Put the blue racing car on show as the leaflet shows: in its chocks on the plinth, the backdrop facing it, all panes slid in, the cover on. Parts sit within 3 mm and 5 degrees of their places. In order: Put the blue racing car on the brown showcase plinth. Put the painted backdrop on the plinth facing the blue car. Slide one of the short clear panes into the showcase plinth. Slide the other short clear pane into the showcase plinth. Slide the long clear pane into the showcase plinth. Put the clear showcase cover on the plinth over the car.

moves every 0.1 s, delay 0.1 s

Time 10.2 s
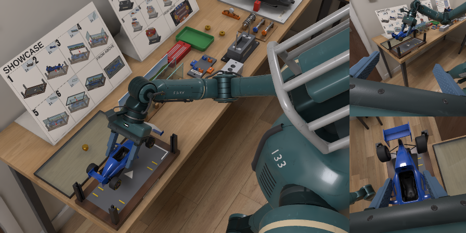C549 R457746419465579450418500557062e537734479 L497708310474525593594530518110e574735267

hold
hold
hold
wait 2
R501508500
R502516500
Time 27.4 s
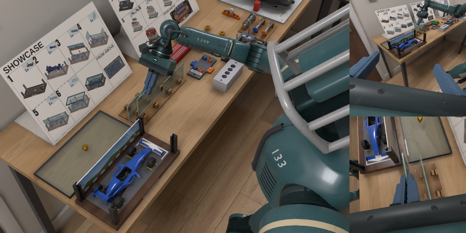C549 R474749489464577448417499556002e566725504 L497708310474525593594530518110e574735267

R493461484500508500500
R487477470500514500500
R484491462499517500500e495509494
R484497460499518500500e492512491
R484500461500519500500
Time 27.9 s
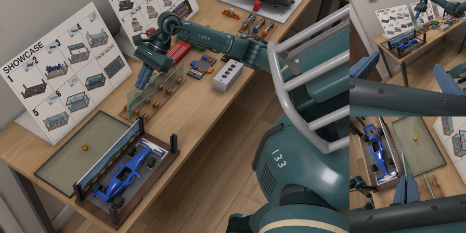C549 R470732479455577455428499570002e562722504 L497708310474525593594530518110e574735267

R484500461500520500500
R484500461500520500500
R484500461500519500500
R484500461500519500500
R484500461499519500500
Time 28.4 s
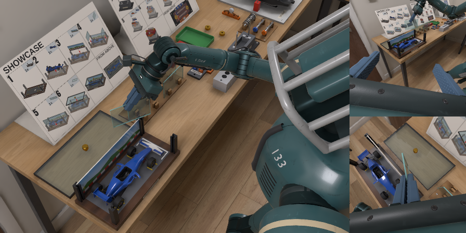C549 R461733458443577473457500590002e554727498 L497708310474525593594530518110e574735267

R485500461499519500500
R485500461500520500500
R485500461500520500500e466506462
R485500462500519500500e467499464
R486500462500519500500e467487470
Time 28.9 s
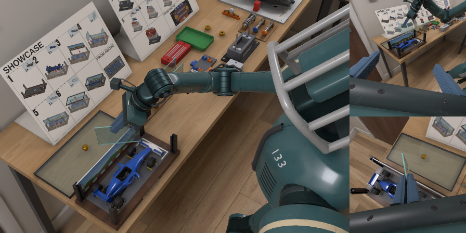C549 R453733436437577495494501600002e537730482 L497708310474525593594530518110e574735267

R486499462500519500500e466478472
R486499461500519500500e467476469
R486500461500519500500e469474465
R487500462500520500500e471472461
R487500462500519500500e474470457
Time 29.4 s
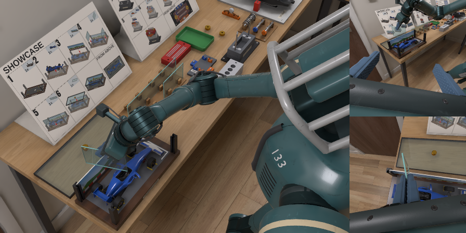C549 R445733415439578517528500596002e520720465 L497708310474525593594530518110e574735267

R487499461499519500500e478469453
R488500463499518500500e483469452
R492503473500513501500e490477464
R496507484500507501500e495486479
R498506494499503500500
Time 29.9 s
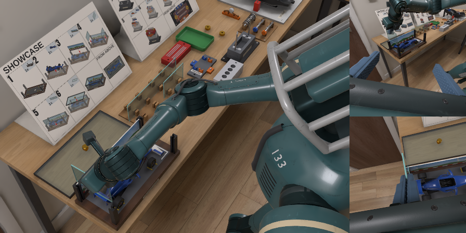C549 R440733399447577534554500584002e510705442 L497708310474525593594530518110e574735267

hold
hold
hold
R500504500
R500508499e500498502
R500510499e499497501
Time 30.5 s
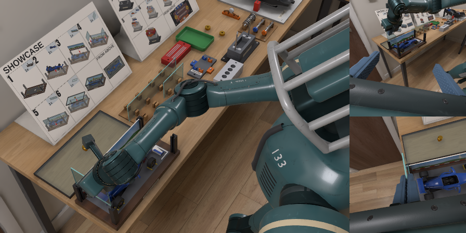C549 R439735397447578534556501583002e509704440 L497708310474525593594530518110e574735268

R500511500e500499502
R500516500e500499502
R500521500e500498502
R500527500e500498501
R500531500e501503500
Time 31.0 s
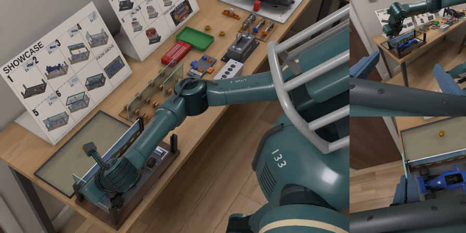C549 R439743397447578535556501583002e509703441 L497708310474525593594530518110e574735267

R500528500
R500523500
R500516500
R501512500
R500506500
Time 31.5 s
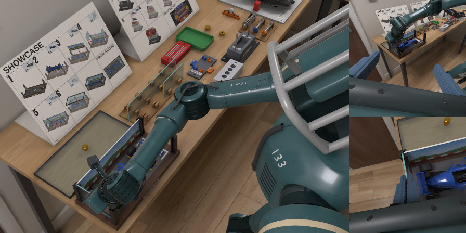C549 R439756397448578534556501583002e510706440 L497708310474525593594530518110e574735267

hold
hold
R500502500500500500514
hold
hold
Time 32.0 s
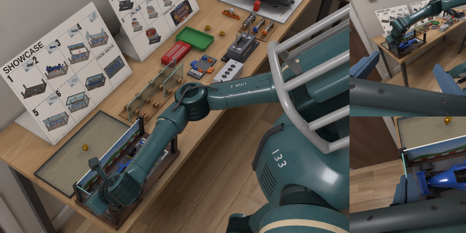C549 R439757397447577535556501583005e510707440 L497708310474525593594530518110e574735267

hold
hold
hold
R500490500
R501478502500500500506
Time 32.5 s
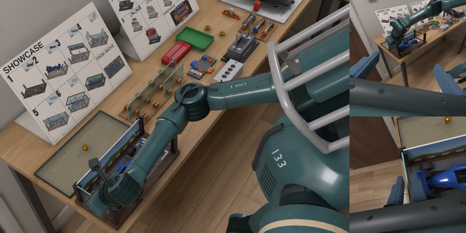C549 R439758397447577535556501583016e510707440 L497708310474525593594530518110e574735267

R504467508500497500500
R507465518500493500500
R513477532500488499500
R518492545501484499500
R521500551501482499500
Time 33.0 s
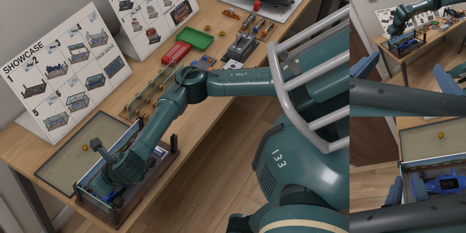C549 R442744404444577530548501588022e510701453 L497708310474525593594530518110e574735267

R522501551500482499500
R523502550500482499500
R523502551500481499500
R522501551500481499500
R522501551500482498500e553491550
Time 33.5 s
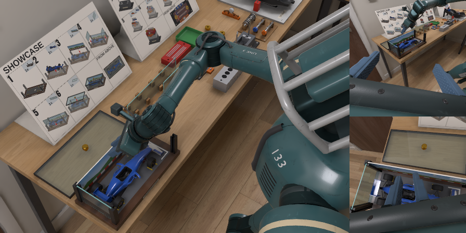C549 R454744430438578511517500599022e527700489 L497708310474525593594530518110e574735268

R523501550501482498500e555488543
R523500550500482499500
R523500550500481499500
R523501551500481499500
R523501551500481499500
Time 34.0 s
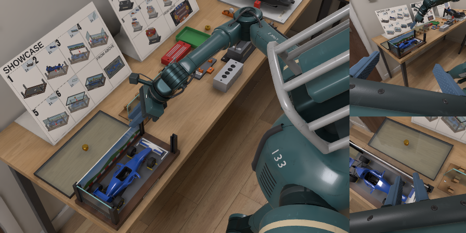C549 R464744454439579492487499599022e556695510 L497708310474525593594530518110e574735267

R523500550500481499500
R523500550501481499500
R524501550501481500500
R525501550500481499500
R525500550500481499500
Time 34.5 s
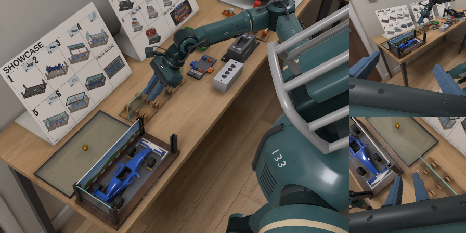C549 R477744483446580472452499588022e580692516 L497708310474525593594530518110e574735267

R524500550500481499500
R524501550500481500500
R523500548501481500500
R522500545501483499500e493498500
R517500535501486499500
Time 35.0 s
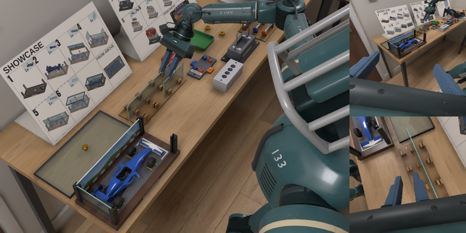C549 R490744510459580456426499567022e585692516 L497708310474525593594530518110e574735267

R511501523500490500500
R506501511
R502500504
hold
hold
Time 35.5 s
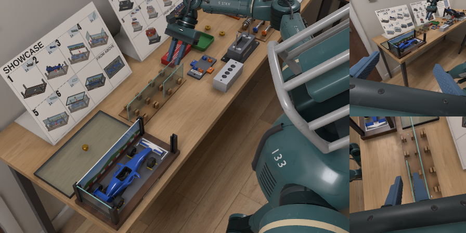C549 R495744521466580451417499556022e582692516 L497708310474525593594530518110e574735268

hold
hold
R498507498
R497515496
R497524496
R498527497501500500500
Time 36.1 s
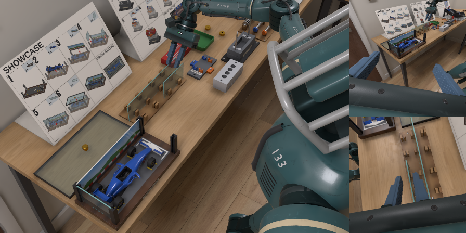C549 R495747520466580451417499556022e581693516 L497708310474525593594530518110e574735267

R499526498
R499522499
R500517500
R500512501
R500506500
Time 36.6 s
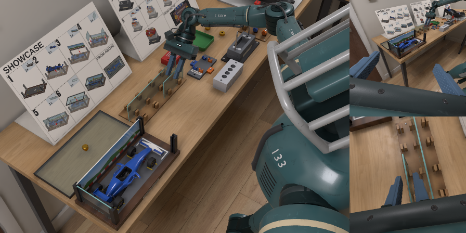C549 R494759519466581452417499556022e579696515 L497708310474525593594530518110e574735268

hold
hold
R500500500500500500478
hold
hold
hold
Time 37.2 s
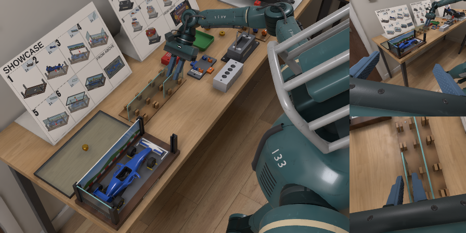C549 R494761519466581452417499556013e579697515 L497708310474525593594530518110e574735268

hold
hold
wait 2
R500491500
R500481500
R501469500
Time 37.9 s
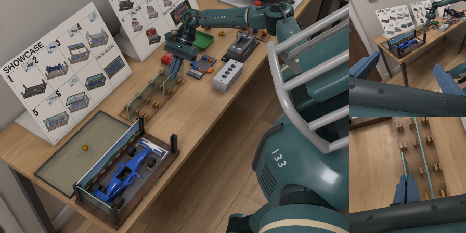C549 R494760519466581452417499556002e579696515 L497708310474525593594530518110e574735268

R501460501
R500453500
R499451497500502500500
R496463489500508500500
R494478481500514500500
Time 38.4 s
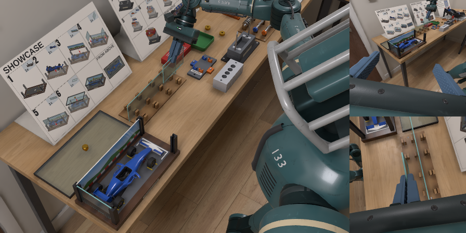C549 R494739519466581452418499557002e582691516 L497708310474525593594530518110e574735268

R493490476500517500500
R493496474500519500500
R492500474500519500500
R493501474499519500500
R493500475499519500500
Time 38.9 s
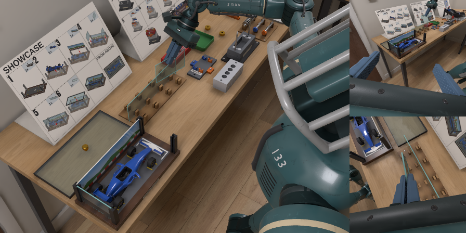C549 R491733508455581463436498577002e591689516 L497708310474525593594530518110e574735268

R493500474499519500500
R493500474500519500500
R494500475500519500500
R494500475500519500500
R494500475499519500500
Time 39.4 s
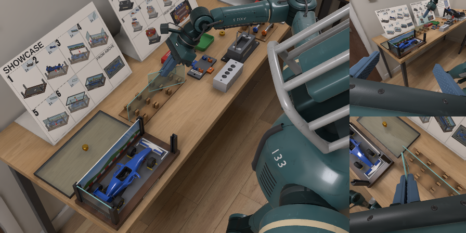C549 R487733493444581482468499595002e592689516 L497708310474525593594530518110e574735267

R494500474499519500500e481499501
R494500475500520500500e477498502
R494499475500520500500
R494500475500519500500
R495500475499519500500
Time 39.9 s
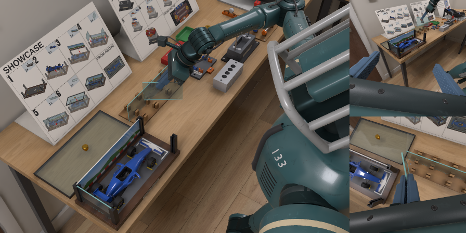C549 R484733480441581502502499600002e582689516 L497708310474525593594530518110e574735268

R495500475499520500500
R495500475500520500500
R495500475500519500500
R496500475500519500500
R496500476500518500500
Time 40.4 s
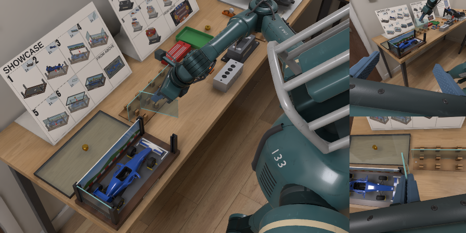C549 R482733467445581521536500593002e561691512 L497708310474525593594530518110e574735267

R497504481500514500500
R498507488500510500500
R500506494
R500503498
hold
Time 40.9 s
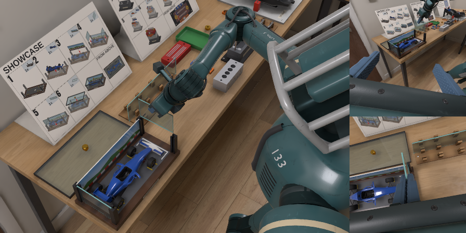C549 R480735459451581533556500583002e546693505 L497708310474525593594530518110e574735267

hold
R500504500
R500507500
R500510500
R499512500
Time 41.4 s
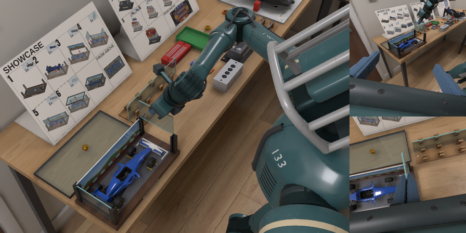C549 R480736459451581532555500583002e546694505 L497708310474525593594530518110e574735267

R499516500e501504501
R500521500e500504500
R500527500e500509499
R500531500
R500529500
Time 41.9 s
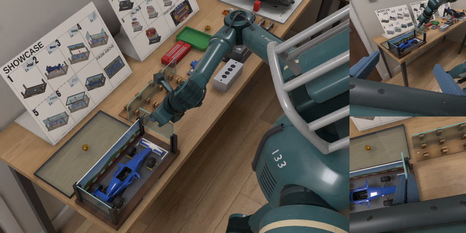C549 R480745459451581532555500583002e546697505 L497708310474525593594530518110e574735267

R500523500
R500516500
R500512500
R500506500
hold
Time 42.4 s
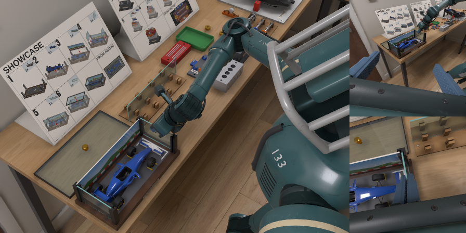C549 R480757459451581532555500583002e546702504 L497708310474525593594530518110e574735267

hold
R500503500499500500514
hold
hold
hold
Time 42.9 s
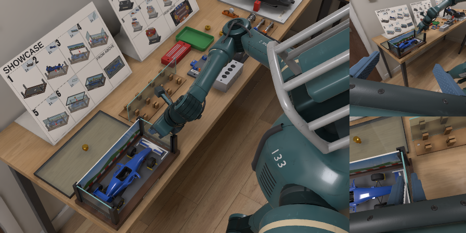C549 R480758459451581532555501583016e547702504 L497708310474525593594530518110e574735267

hold
hold
R500489500
R500478501500500500506
R499468503500497500500
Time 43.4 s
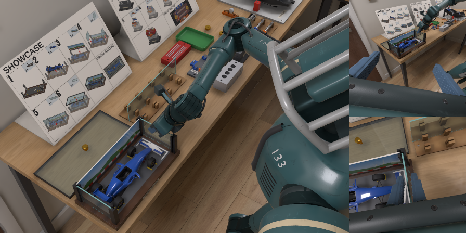C549 R480757459451581532555501583016e547702504 L497708310474525593594530518110e574735267

R499466507500493500500
R498476514500488500500
R497489519500483500500
R496497522500481501500
R496499522500481501500
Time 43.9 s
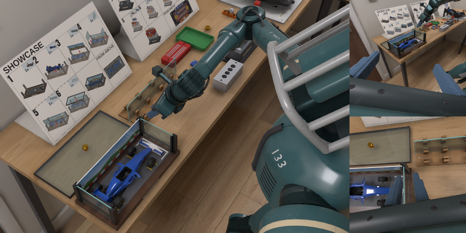C549 R479744464446581523541501591022e556695510 L497708310474525593594530518110e574735267

R497499521500481501500
R496499521499480501500
R497499521499480501500
R497499521500480501500
R498499521500480501500
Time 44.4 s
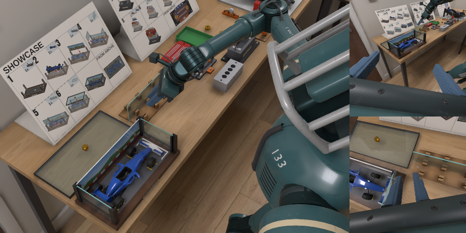C549 R477743476440580501504502600022e573693515 L497708310474525593594530518110e574735267

R498499521500480501500
R498499522500480501500
R498499521500480501500
R498499521500480501500
R499499521500480501500e497498500
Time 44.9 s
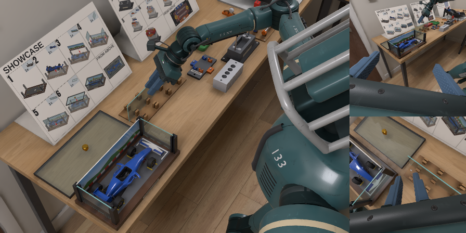C549 R476743486441579481472502596022e581692516 L497708310474525593594530518110e574735267

R499499521501480501500e495498500
R499499521501480501500
R499499521500480501500
R499499520500480501500
R499499521500480501500
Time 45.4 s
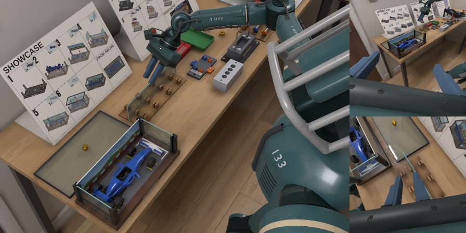C549 R475742498451578461438501578022e578692516 L497708310474525593594530518110e574735267

R499499521500480501500
R500499518500483501500
R500499514500487500500
R500500508501492500500
hold
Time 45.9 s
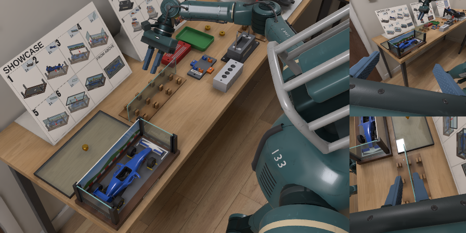C549 R475742508464577448418500557022e567694514 L497708310474525593594530518110e574735267

R500500501
hold
R500501500
R499509499
R498518497
R497527496
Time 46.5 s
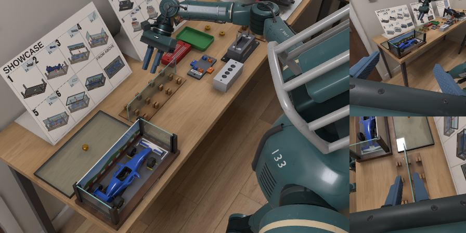C549 R475742508465578448417499556022e566694513 L497708310474525593594530518110e574735267

R497533496499501500500
R498532497
R499527499500500500500
R500520500
R500514500
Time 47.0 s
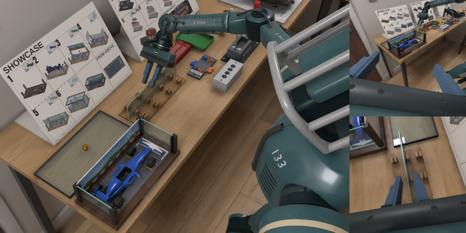C549 R474757506464577448417500556022e563700512 L497708310474525593594530518110e574735267

R501508500
hold
R500500500
R500500500500500500478
hold
R500500500
hold
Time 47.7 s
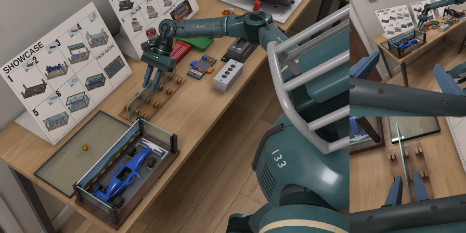C549 R474762506465578448417500556022e563701511 L497708310474525593594530518110e574735267

hold
hold
hold
hold
hold
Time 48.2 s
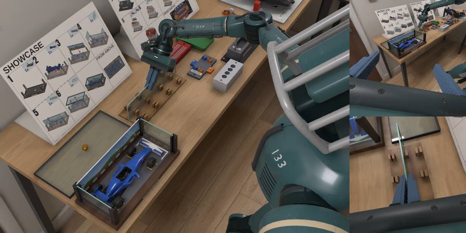C549 R474762506465578448417500556003e563701511 L497708310474525593594530518110e574735267

hold
R500491500
R500481501
R500468501
R500459500
R500451499e504480504
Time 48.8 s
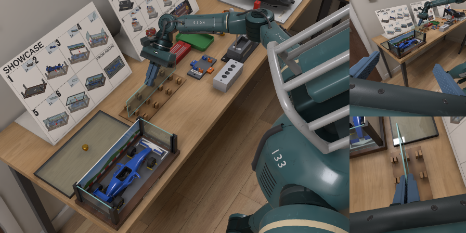C549 R474755506465578448417500556002e564699512 L497708310474525593594530518110e574735267

R500449494
R499462477
R499479458
R499492447
R499497445
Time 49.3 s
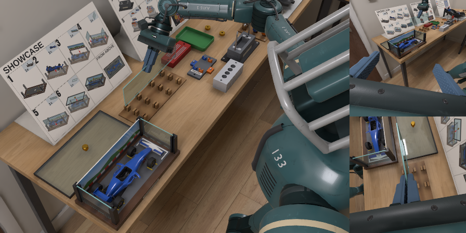C549 R474735500465578448417500556002e568691514 L497708310474525593594530518110e574735267

R499500444
R499500444
R499499443e490496498
R499499443
R499499444
